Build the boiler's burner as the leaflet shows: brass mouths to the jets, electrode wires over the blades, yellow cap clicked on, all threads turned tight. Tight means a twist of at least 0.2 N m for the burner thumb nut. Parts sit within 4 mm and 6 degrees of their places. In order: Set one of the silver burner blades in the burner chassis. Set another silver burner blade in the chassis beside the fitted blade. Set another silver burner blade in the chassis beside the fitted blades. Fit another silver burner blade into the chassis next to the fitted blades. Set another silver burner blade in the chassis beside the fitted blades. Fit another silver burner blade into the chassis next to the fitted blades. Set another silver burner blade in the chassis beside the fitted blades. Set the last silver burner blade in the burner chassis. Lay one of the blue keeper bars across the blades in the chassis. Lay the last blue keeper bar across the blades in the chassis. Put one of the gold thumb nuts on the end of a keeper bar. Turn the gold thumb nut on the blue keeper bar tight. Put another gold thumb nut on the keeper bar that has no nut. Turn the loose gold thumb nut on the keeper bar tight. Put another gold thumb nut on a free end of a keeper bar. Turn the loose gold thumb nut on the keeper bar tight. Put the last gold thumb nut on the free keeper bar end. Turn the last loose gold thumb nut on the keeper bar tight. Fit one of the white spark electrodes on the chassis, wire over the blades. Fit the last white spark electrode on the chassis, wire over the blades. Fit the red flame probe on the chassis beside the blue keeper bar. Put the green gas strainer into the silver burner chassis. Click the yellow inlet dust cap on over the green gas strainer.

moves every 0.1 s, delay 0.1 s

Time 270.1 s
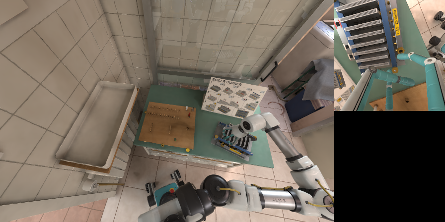C560 R605716320502600508407505464062t500554654i525515700m475514700e643647233

R430498492503480498500e502505534
R430499492503480498500e499505544
R430499492502480497500e498506554
R430499491502480497500e493508564
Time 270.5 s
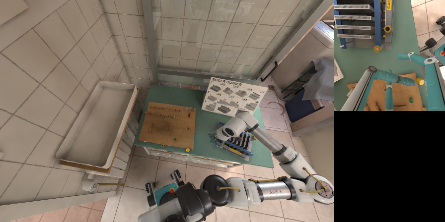C560 R581716318503599513418510443062t500554654i525515700m475514700e644648245

R429499491503480497500
R429499492503480497500
R429499491503481497500
R429499491502481496500
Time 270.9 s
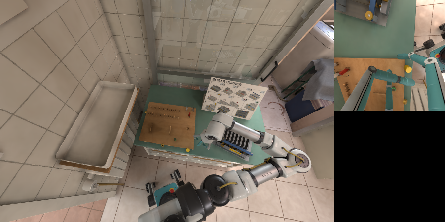C560 R558716316504599517435515426062t500554654i525515700m475514700e639651271

R428499491502481496500
R427499491502482496500e431512591
R427499491502482497500
R426498490502483497500e415500571
